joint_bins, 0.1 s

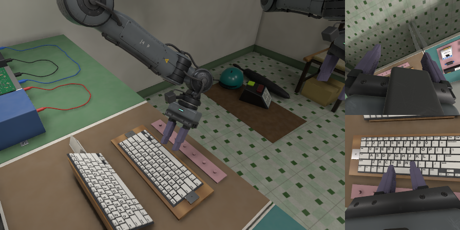R joints 8 45 -84 96 24 -89 -45, 213 -340 51, 14 -61 -78, -98 -21 -1, 33. L joints 14 -8 -30 91 19 -104 63, 462 9 248, 1 -10 -100, 77 -63 7, 94. Torso joints 674. Base. Camera 595 -657 569, -59 50 -63, 63 77 2

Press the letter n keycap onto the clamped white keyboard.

145 128 108 139 124 117 134 109 128 128 128 128 128 128 128 255 128 128 128 128
